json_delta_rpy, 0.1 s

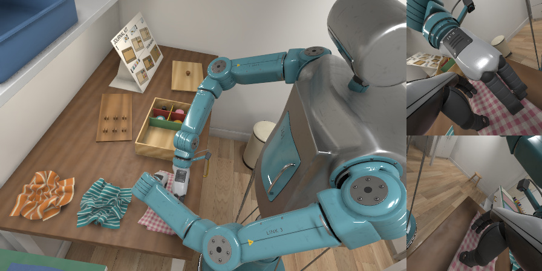R 388 4 30, 0 0 -100, 7 100 0, 56, tips 15 11 124, 21 82 125, 4 82 125. L 460 -4 31, 0 -1 -100, 5 100 -1, 56, tips 15 -11 125, 21 -82 125, 4 -82 125. Base. Camera 377 501 853, -4 -72 -70, -99 -8 14

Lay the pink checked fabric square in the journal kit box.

{"right": {"position": {"x": -0.5, "y": 0.2, "z": -2.7}, "grip": 0.59}, "left": {"position": {"x": 0.2, "y": 0.3, "z": -2.7}}}
